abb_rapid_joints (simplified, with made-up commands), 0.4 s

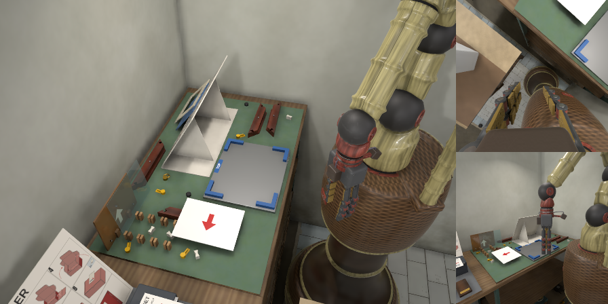R joints -43 -19 30 130 1 39 22, 251 213 199, -1 1 -100, 34 -94 -1, 53. Torso joints 297. Base. Camera 576 845 1035, -3 -72 -69, -100 7 -3
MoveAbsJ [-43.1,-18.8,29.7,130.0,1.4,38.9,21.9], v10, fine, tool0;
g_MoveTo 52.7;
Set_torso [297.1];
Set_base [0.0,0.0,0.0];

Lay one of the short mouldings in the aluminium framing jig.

MoveAbsJ [-22.9,-22.6,30.9,135.4,0.0,36.2,-6.2], v300, fine, tool0;
g_MoveTo 50.4;
Set_base [0.0,-0.1,0.0];
